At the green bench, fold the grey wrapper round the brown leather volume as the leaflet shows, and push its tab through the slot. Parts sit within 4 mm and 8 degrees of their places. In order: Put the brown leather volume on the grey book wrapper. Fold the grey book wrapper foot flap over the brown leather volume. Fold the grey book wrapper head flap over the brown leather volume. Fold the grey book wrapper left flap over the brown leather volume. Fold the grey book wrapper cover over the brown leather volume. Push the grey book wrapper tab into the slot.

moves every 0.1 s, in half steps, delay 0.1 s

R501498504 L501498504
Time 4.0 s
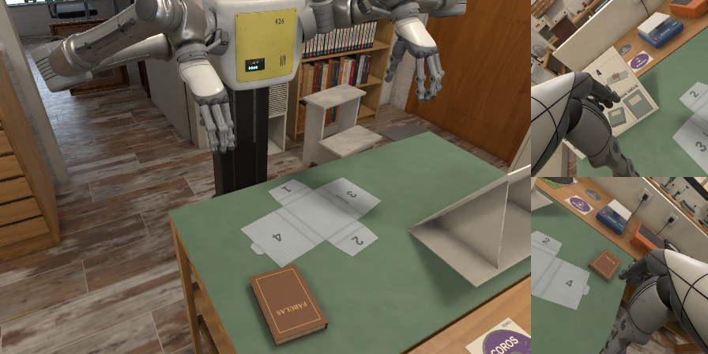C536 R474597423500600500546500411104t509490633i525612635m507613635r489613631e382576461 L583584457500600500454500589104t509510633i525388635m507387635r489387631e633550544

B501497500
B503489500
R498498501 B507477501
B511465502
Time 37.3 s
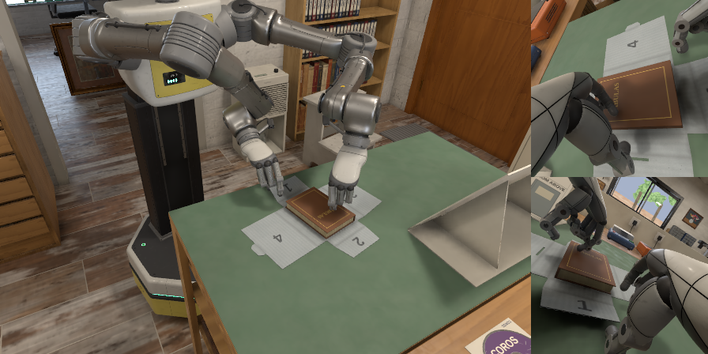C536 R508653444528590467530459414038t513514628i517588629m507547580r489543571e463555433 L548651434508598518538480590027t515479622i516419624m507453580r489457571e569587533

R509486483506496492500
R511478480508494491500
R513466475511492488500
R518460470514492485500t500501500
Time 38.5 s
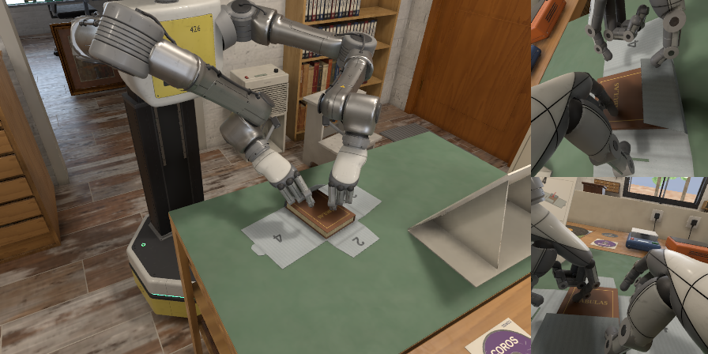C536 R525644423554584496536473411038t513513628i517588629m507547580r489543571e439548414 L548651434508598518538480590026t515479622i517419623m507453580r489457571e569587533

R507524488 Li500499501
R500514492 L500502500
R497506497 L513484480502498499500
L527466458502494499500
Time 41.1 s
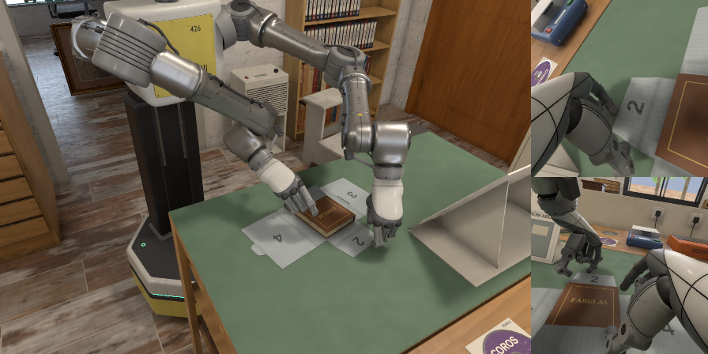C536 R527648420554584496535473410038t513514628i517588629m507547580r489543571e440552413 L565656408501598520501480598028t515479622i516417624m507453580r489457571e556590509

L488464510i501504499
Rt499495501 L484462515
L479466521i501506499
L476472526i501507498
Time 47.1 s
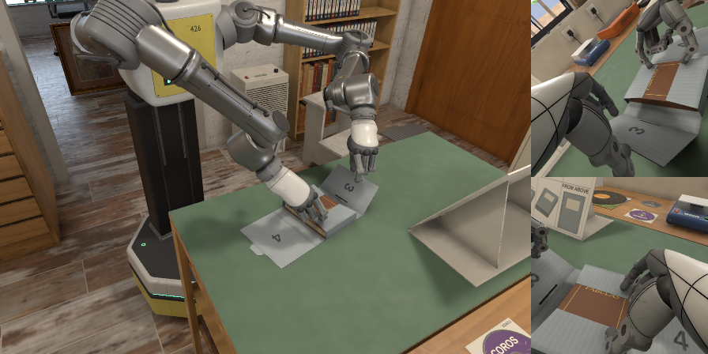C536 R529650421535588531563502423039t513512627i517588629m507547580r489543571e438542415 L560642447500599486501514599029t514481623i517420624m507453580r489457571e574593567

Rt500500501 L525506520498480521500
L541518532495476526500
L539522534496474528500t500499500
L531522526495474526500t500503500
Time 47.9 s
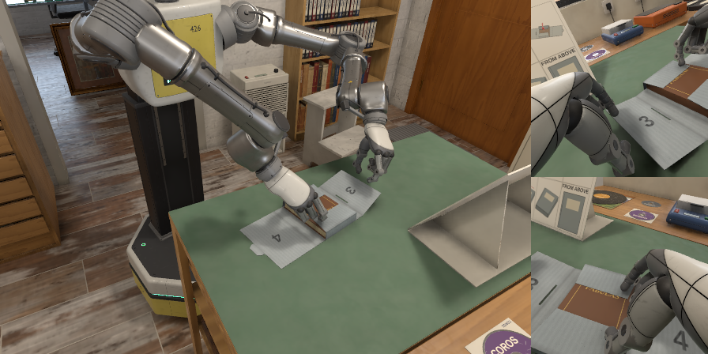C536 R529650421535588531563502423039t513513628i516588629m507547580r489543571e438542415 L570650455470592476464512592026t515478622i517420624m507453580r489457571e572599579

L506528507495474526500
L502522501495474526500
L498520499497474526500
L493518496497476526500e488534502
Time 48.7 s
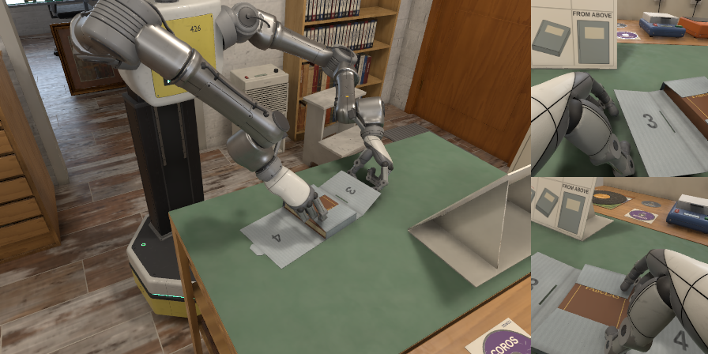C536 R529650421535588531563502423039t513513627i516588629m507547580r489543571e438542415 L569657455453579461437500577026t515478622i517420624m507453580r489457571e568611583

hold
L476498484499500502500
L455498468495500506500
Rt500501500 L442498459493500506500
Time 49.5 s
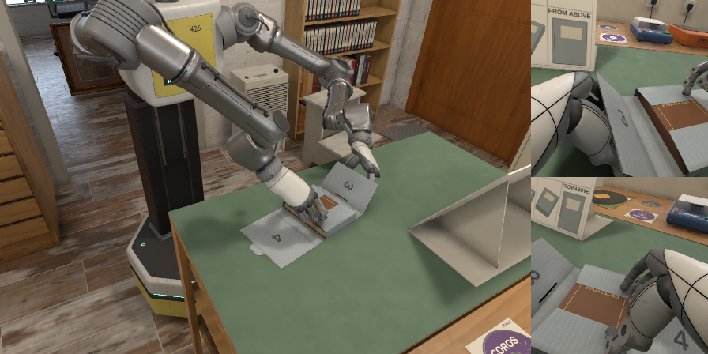C536 R529650421535588531563502423038t513513627i516588629m507547580r489543571e438542415 L556655445448574457437500577026t515478622i517420624m507453580r489457571e564620576

L465464473
L461464468500500500500
L456472465
L459486468
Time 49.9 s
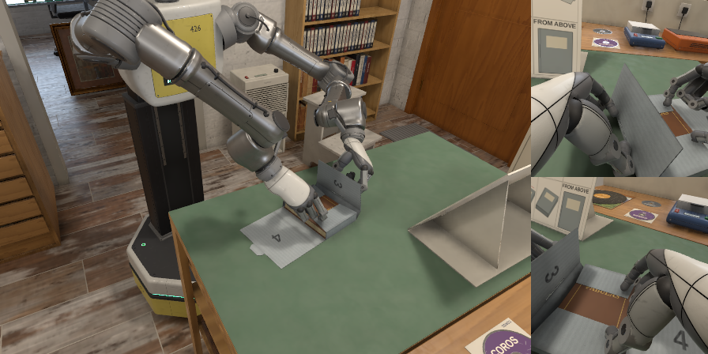C536 R529650421535588531563502423038t513514628i516589629m507547580r489543571e438542415 L549649439448574457436500577026t515478622i517420624m507453580r489457571e564622570

Ri500499501 L465498475
L478508484
Rt500501500 L486514489501502502500i500500499
L493516496
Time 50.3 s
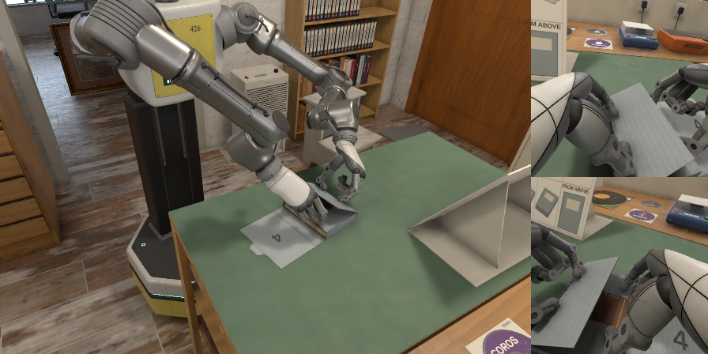C536 R529650421535588531563502423038t513514628i516588630m507547580r489543571e438542415 L544649434448574457436500577025t515478622i517420623m507453580r489457571e562625564

R494500502 L496514499502502501500i500499500
R476482490496496499500t500501500 L498510501t500501501
R456464478489494497500i500500499e459470487
R448464472480490496500t500499500e448478480
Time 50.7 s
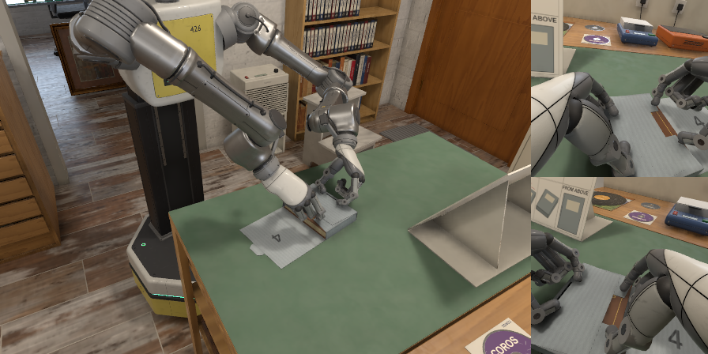C536 R526648420535589529565500424037t513514628i516588630m507547580r489543571e436541414 L543651434447574459438499578026t515478621i517420623m507453580r489457571e561626563

R450482473472488496500e449498476
R455494474468486497500e445520469
R457496473467486495500e440530466 Li499500501
R455496474467486495500e435538465 Lt499502501
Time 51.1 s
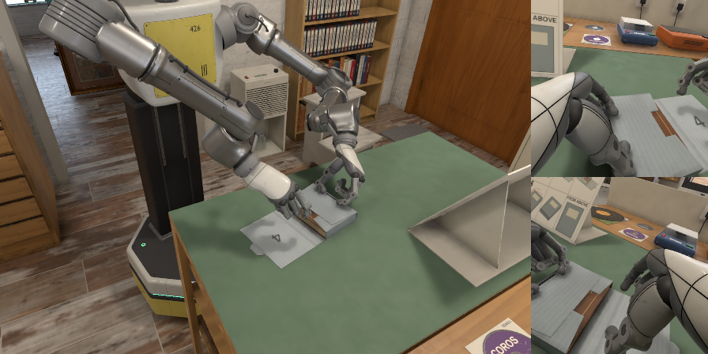C536 R517644414536592514571483431038t513514628i516588629m507547580r489543571e424539409 L543651434447574459437499578025t515478622i517420623m507453580r489457571e562625563

R455498476467486495500e434540468
R455498476467484495500e426550468
R456500480467484495500e396590460 Li499499501
R454500480467486495500e365638459 Lt499502502
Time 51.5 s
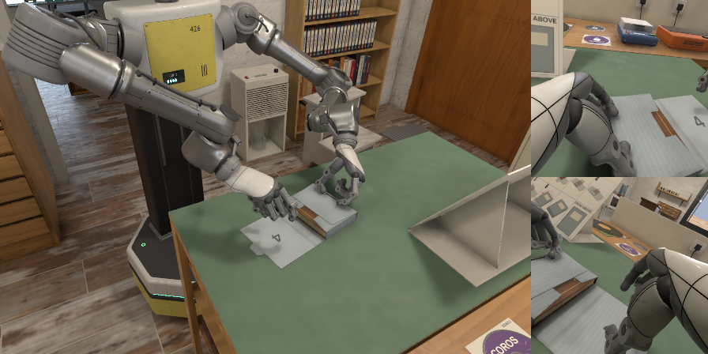C536 R508644408538592496577466445038t513514628i516588629m507547580r489543571e410546402 L543651434447574459437499578026t515478622i517420623m507453580r489457571e562625563

R452504473469486495500e348672474 Li499498501e497504497
R448522465475490495500e358678499 Le501498498
R450542465482492495500e384664518
R468548478e427622522 Lt499503501i499498500
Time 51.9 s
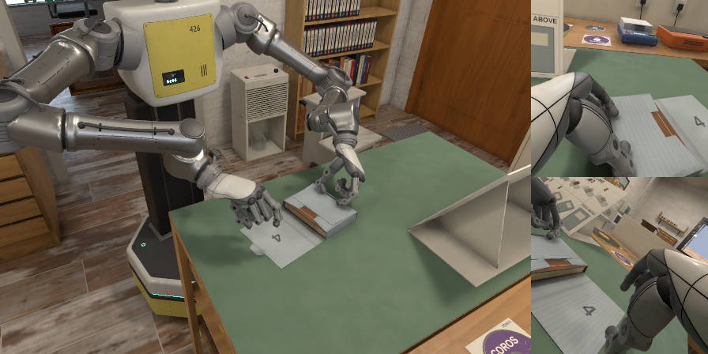C536 R499646402541589481580455460038t513514628i516588629m507547580r489543571e382576397 L543651434447574459437499578025t515478623i517420624m507453580r489457571e562625563

R489542493e466590520
R508524506e495558512
R514508512 Lt499504501
R515502514
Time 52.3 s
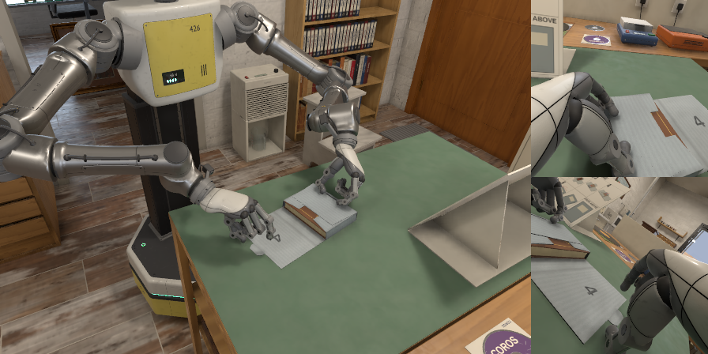C536 R497653400542589480580454462037t513515627i516588629m507547580r489543571e373595400 L543651434447574459438499578025t515478622i517420624m507453580r489457571e562625563

R512500511
R507494508t500498500 Lt499504501
R504484505
R504468505t500498500
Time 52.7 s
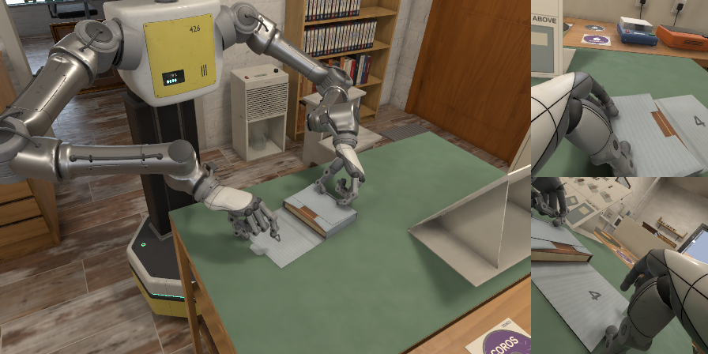C536 R498652401542588480580453462038t513513628i516588629m507547580r489543571e374596400 L543651434447574459438499578026t515478622i517420624m507453580r489457571e562625563

R504458507 Lt499504501
R507454510t500499501
R512454513t500500501
R515454516
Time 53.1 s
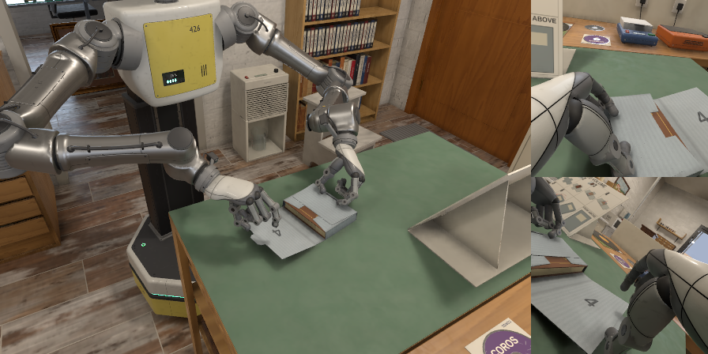C536 R500644402542588480580453462040t513511628i516588629m507547580r489543571e375592399 L543651434447574459438499578026t515479622i517420624m507453580r489457571e562625563

R518458518t500502500
R521460521 Li499498500
R525462522t501504499
R528466523
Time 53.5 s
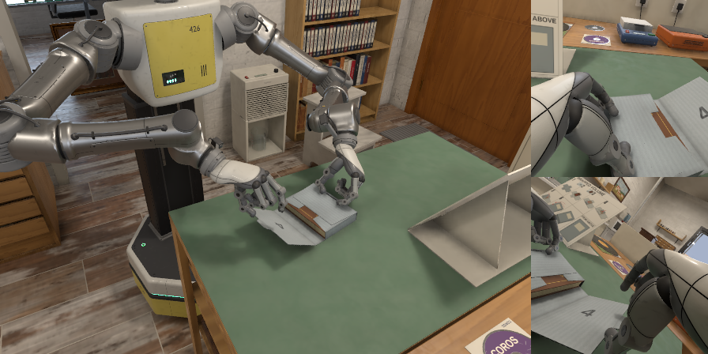C536 R503636405542588480580453462040t513512628i516588629m507547580r489543571e378587398 L543651434447574459438499578026t515479622i517420623m507453580r489457571e562625563

R521472523502502499500
R486490517514506498500
R448508507529510498500t500501500
R423518502537512497500
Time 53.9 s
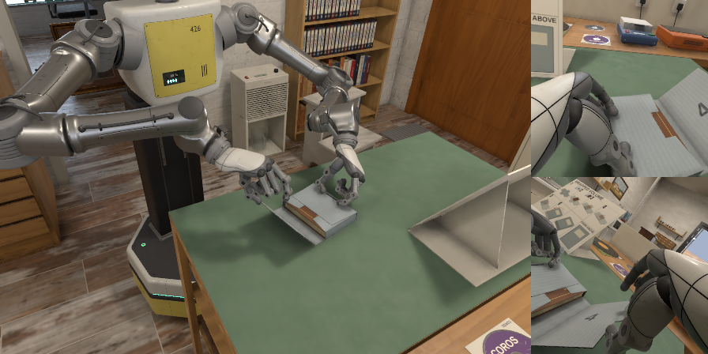C536 R503632409542589484579456457037t513514627i516588629m507547580r489543571e382586398 L543651434447574459438498578027t515479622i517419623m507453580r489457571e562625563

R423522500539512497500t500499500
R436530502539512497500 Li500499500
R447538503539512499500
R456544505537510499500
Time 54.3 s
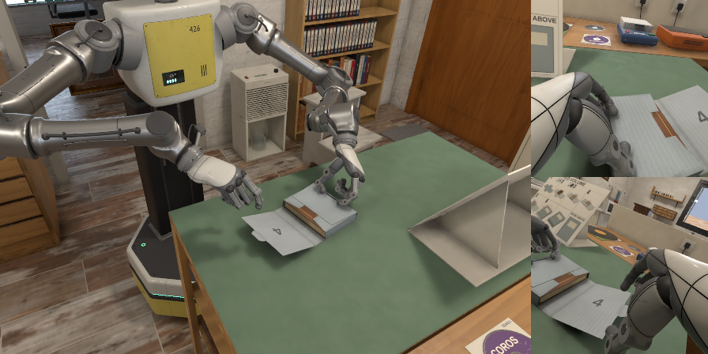C536 R489638410543590505574468440038t513514627i516588629m507547580r489543571e367585400 L543651434447574459438499578027t515479622i517419623m507453580r489457571e562625563

R459548504537510499500 Li499500500
R468550505537512499500
R479552506537512499500
R493552506537512499500 Li500501501
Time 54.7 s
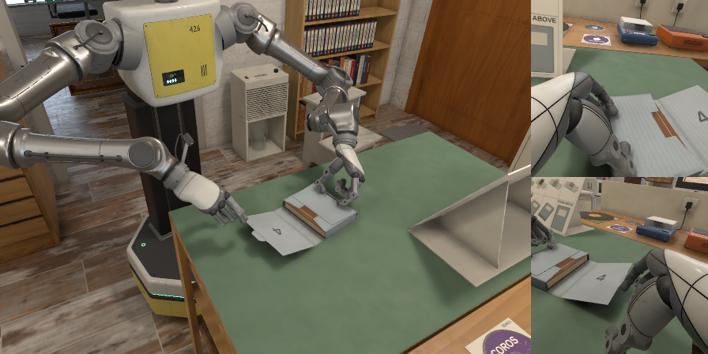C536 R482647412545586525568485428038t513514627i516588629m507547580r489543571e358588403 L543651434447574459438498578027t515479622i517419623m507453580r489457571e562625563

R504550505535510498500
R505532503522506498500
hold
R499500502
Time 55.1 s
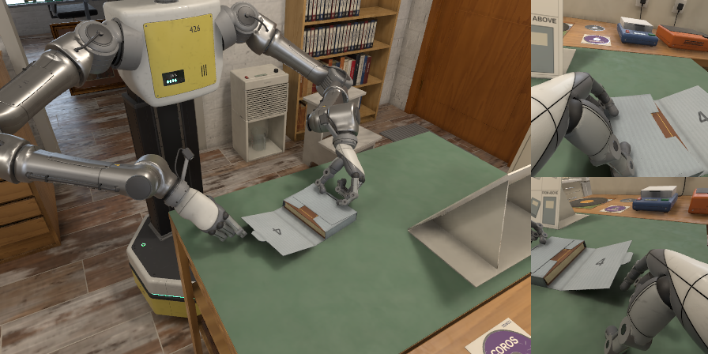C536 R482656413548579539564500423038t513514627i516588629m507547580r489543571e359593403 L543651434447574459437499578027t515480622i517420624m507453580r489457571e562625563

R499498502500500500500
hold
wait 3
R499500504
R500500506
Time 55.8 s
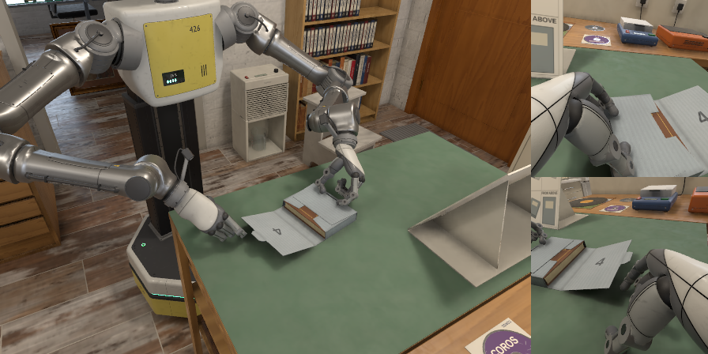C536 R482656413548579539564500423038t513514627i516588629m507547580r489543571e359593403 L543651434447574459437499578027t515479622i517420624m507453580r489457571e562625563

Lt500502502
hold
R501498502 Li500500499
hold
R515498516
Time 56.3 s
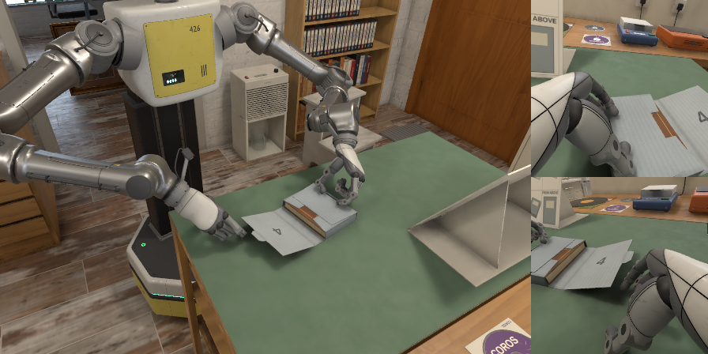C536 R482656413548579539564500423038t513514627i516588629m507547580r489543571e359593404 L543651434447574459438499578026t515479623i517420624m507453580r489457571e562625563

R544500541
R567500557498498501500 Lt500503501i500500501
R577496556493494498500
R573490541486486496500
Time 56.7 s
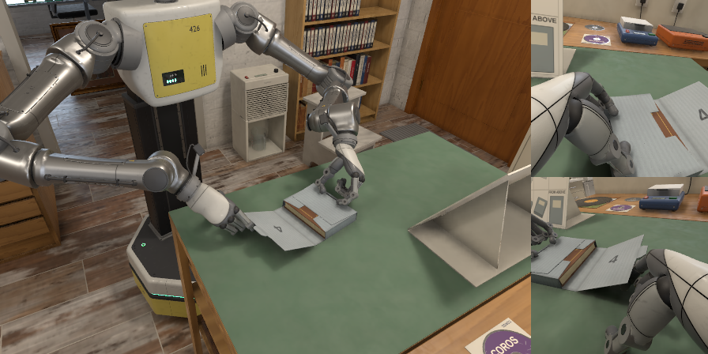C536 R490656420547579539564500423038t513514627i516588629m507547580r489543571e366599403 L543651434447574459438498578026t515479622i517420623m507453580r489457571e562625563

R561488523477478494500
R553480509475472493500e554476486
R549470498472472492500e554458484
R554464492474472491500e554452484
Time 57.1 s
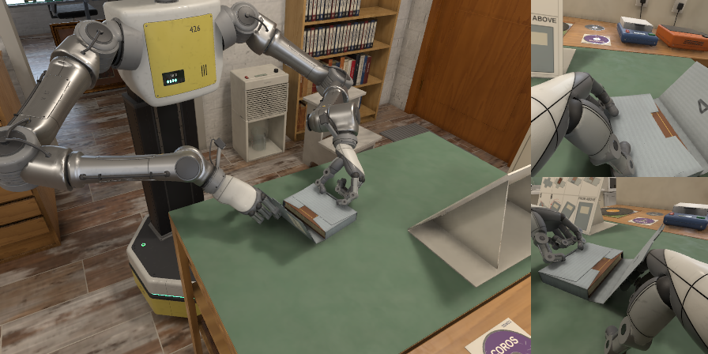C536 R503654425545582535574488434038t513514627i516588629m507547580r489543571e379601401 L543651434447574459438498578026t515479622i517420624m507453580r489457571e562625563

R560470492474472491500
R565478493474472491500i500502501
R564484491473470493500
R559490489473470493500
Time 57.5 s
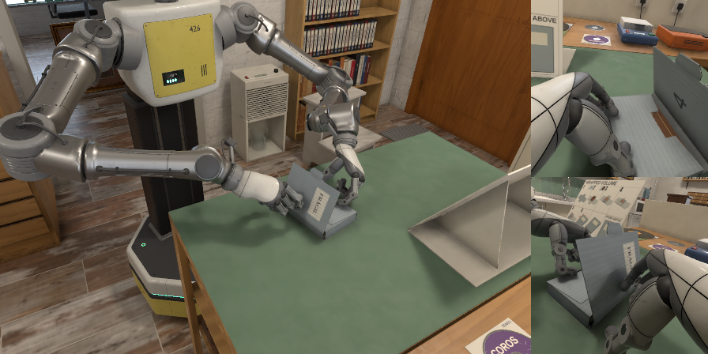C536 R515648424544585529584472454037t513514627i516587629m507547580r489543571e390592398 L543651434447574459438498578026t515479622i517420624m507453580r489457571e562625563

R555496488474472491500
R548504488474472491500 Li500499500
R540510488474472491500i501501500
R526510490479478494500
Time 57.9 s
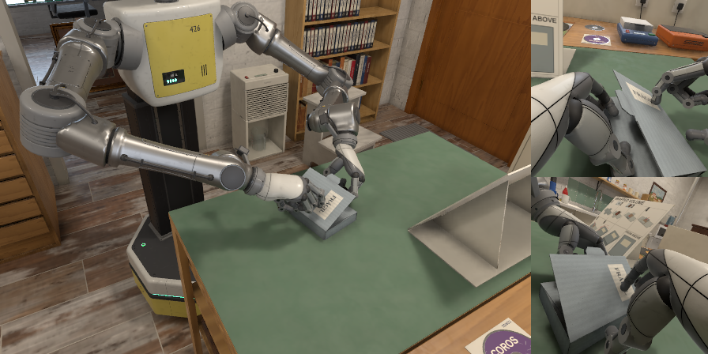C536 R527648421543588522590461479038t513513627i516588629m507547580r489543571e407576398 L543651434447574459437498578026t515479622i517420624m507453580r489457571e562625563

R510508497
R500502500 Lt499503501i499500500
hold
Ri499499500
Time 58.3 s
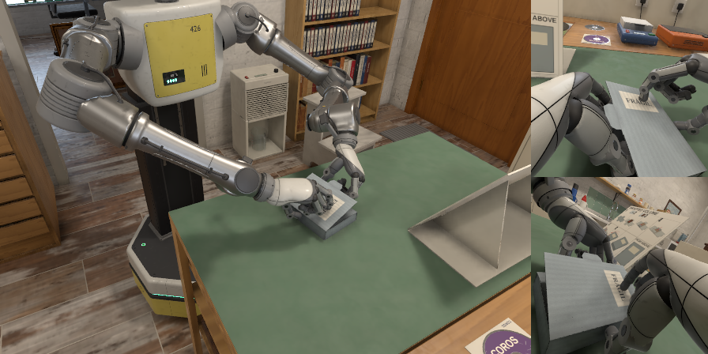C536 R530649419544588518590457491039t513513627i517589629m507547580r489543571e416568401 L543651434447574459438498578026t515479622i517419624m507453580r489457571e562625563

hold
R501500504 L502498506
R501500504501500502500 L509488510
R504500505501498504500 L524480516506504498500
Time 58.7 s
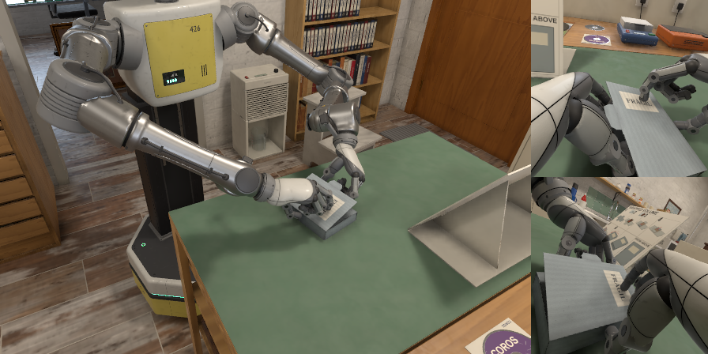C536 R531650419544588518590457491038t513513627i516589629m507547580r489543571e416568401 L543650434447574459438498578027t515480623i517419624m507453580r489457571e562624563

R504500507502496506500 L540478523518512497500t500502500
R504502507503496510500t500500501 L546482520526512496500t500498499
R501502504503496511500 L536488508530502495500
R501500502503496511500i500499499 L524494497530494495500
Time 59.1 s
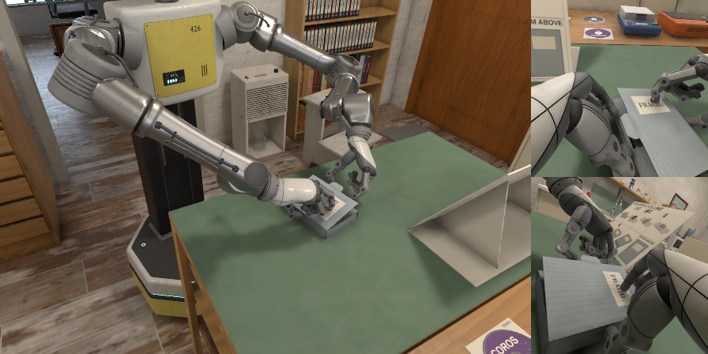C536 R531650420539590521592462492039t513513628i516589629m507547580r489543571e423561403 L551648438446580472442489581028t515481623i517419624m507453580r489457571e568613563

R500500500503496510500 L516496491528490496500
Rt500501500 L511496486528490496500t500499500
R498500501501500504500 L504498480527490494500
R496500501501500502500 L498500480522492496500
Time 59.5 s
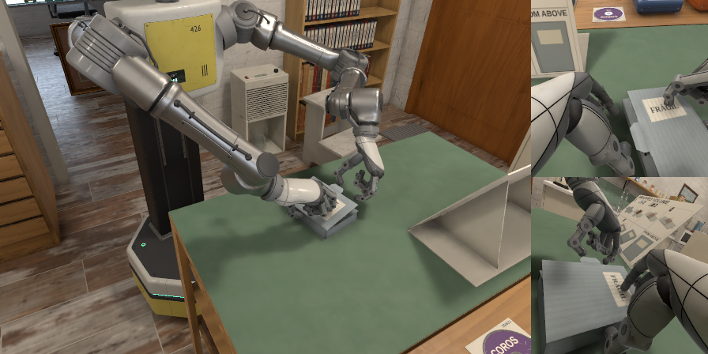C536 R532650420533591523594467494039t513513628i516588628m507547580r489543571e432552409 L555648436450586487436474572027t515479622i517419624m507453580r489457571e570604551

Rt500501499 L494506487511496497500
Ri501500501 L493510496
L493514498
L493514498
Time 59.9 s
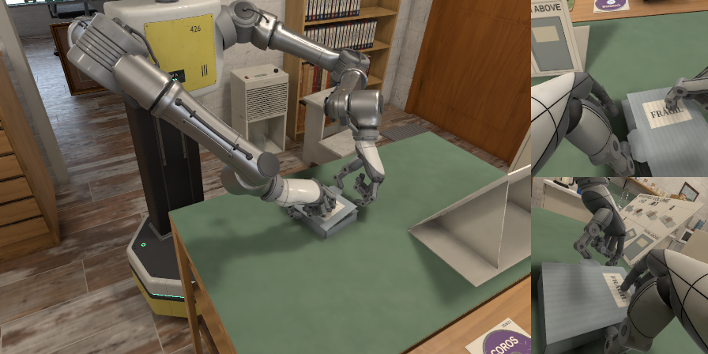C536 R531650420533591523594467494039t513512628i516588629m507547580r489543571e432552409 L555649434451587490434471569027t515479622i517419624m507453580r489457571e569604547

L493514496
Rt500502500 L490512495500500500500
L488510493501504502500
R499498504501500502500 L488506493500502500500
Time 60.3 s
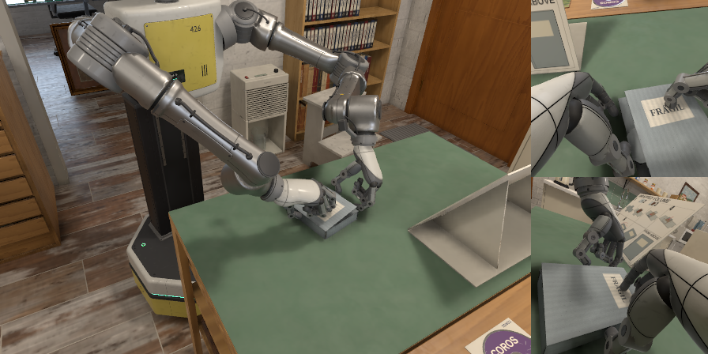C536 R531650419533591523594467494039t513512628i517588629m507547580r489543571e432552409 L553652433451587491435470570026t515479622i517419624m507453580r489457571e569606546

R499500502501500504500t500503500 L491500497499496498500
R501502504502498506500i499500500 L493498498499494498500i500500501
R501504502505498511500 L493498498500494500500i500501500
R502502501506498513500 L496500499500494500500i500501500
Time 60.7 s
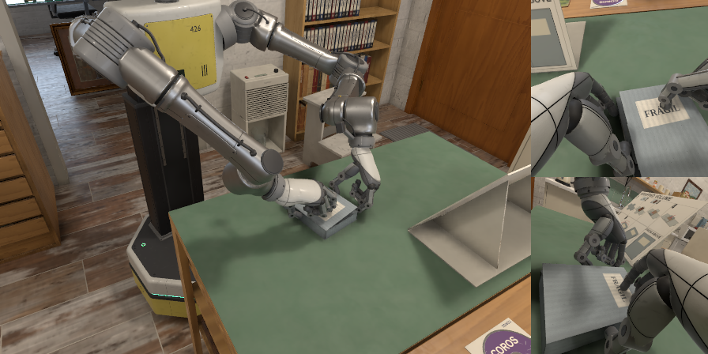C536 R532650420530592525595470495039t513513628i517589629m507547580r489543571e434550410 L552653433451587490433471568026t515479622i516419624m507453580r489457571e568606545

R500504500503498511500t500503500 L496500499501492498500
Ri499499501 L493500498501490498500e499498490
L493498496501488498500
L495498497500496500500
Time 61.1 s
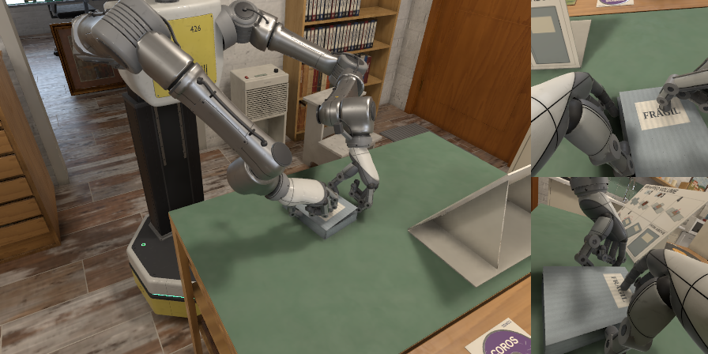C536 R532650420525593527597475495038t513513628i516589629m507547580r489543571e441546416 L552653432453587488429471564026t515479622i517420624m507453580r489457571e568607545

Rt501503499 L498498501499512502500
L500498500499518502500
L500496500498512501500
Ri500498500
